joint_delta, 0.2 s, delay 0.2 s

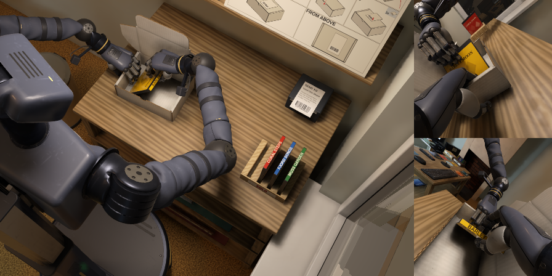R joints 48 18 -60 70 100 -61 -71, 518 48 882, -5 33 -94, -13 94 33, 14, tips 15 31 124, 21 61 125, 4 59 126, -13 56 122, -27 57 109. L joints 53 46 -86 79 126 -42 -86, 493 157 801, 2 -21 -98, -9 97 -21, 24, tips 15 -28 124, 20 -66 125, 4 -66 126, -12 -66 121, -28 -69 109. Torso joints 760. Base. Camera -125 -498 2228, 37 19 -91, 52 -85 3

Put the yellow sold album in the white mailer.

R477500496478479523487569t500458498i500533500m500532501r500536501l499537499 L500500500500500500500501t500500500i500500500r500500500 B500500500
